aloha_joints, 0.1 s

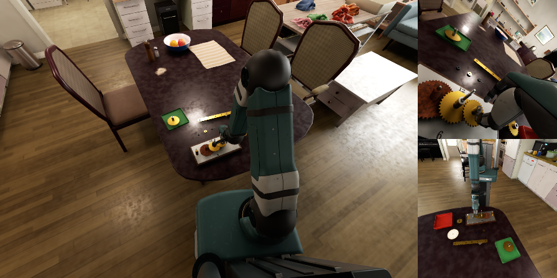R joints -5 39 134 -32 0, 495 56 94, 2 1 -100, 100 9 2, 16, tips 15 25 124, 15 68 125, 7 44 74. Torso joints 675. Base. Camera 9 168 863, 54 -4 -84, -8 -100 0
[-0.093, 0.686, 2.342, -0.553, 0.005, 0.17, 0.015, 0.025, 0.124, 0.015, 0.068, 0.125, 0.007, 0.044, 0.074, 0.675, 0.000, 0.000, 0.000]

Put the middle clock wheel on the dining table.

[-0.095, 0.731, 2.328, -0.586, 0.000, 0.16, 0.015, 0.025, 0.124, 0.015, 0.068, 0.125, 0.007, 0.044, 0.074, 0.675, 0.000, 0.000, 0.000]
